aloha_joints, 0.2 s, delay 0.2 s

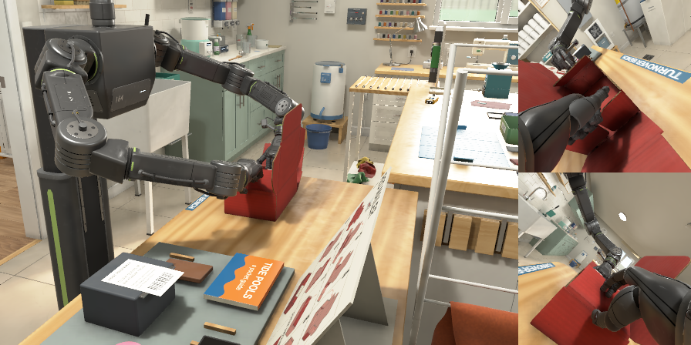R joints 55 46 -73 79 146 -56 -94, 507 -109 90, 0 59 -81, 1 81 59, 31, tips 14 23 103, 20 68 105, 5 66 104, -9 34 53, -18 33 48. L joints 63 41 -79 83 104 -59 -61, 509 120 39, -2 -2 -100, 1 100 -2, 0, tips 54 -80 67, 19 -41 60, 5 -42 62, -10 -39 58, -24 -38 51. Torso joints 760. Base. Camera 879 -1169 535, -29 89 -34, 95 31 2
[1.094, 0.716, -1.373, 1.449, 1.823, -1.032, -1.066, 0.00, 0.054, -0.080, 0.067, 0.019, -0.041, 0.060, 0.005, -0.042, 0.062, -0.010, -0.039, 0.058, -0.024, -0.038, 0.051, 0.954, 0.809, -1.266, 1.379, 2.556, -0.976, -1.648, 0.39, 0.014, 0.023, 0.103, 0.020, 0.068, 0.105, 0.005, 0.066, 0.104, -0.009, 0.034, 0.053, -0.018, 0.033, 0.048, 0.760, 0.000, 0.000, 0.000]

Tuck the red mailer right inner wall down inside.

[1.089, 0.699, -1.385, 1.416, 1.818, -1.043, -1.069, 0.00, 0.054, -0.080, 0.067, 0.019, -0.041, 0.061, 0.004, -0.042, 0.062, -0.009, -0.038, 0.059, -0.024, -0.038, 0.051, 1.038, 0.760, -1.375, 1.419, 2.343, -0.871, -1.464, 0.56, 0.012, 0.010, 0.105, 0.020, 0.066, 0.106, 0.005, 0.067, 0.106, -0.009, 0.034, 0.056, -0.018, 0.033, 0.049, 0.758, 0.000, 0.000, 0.000]
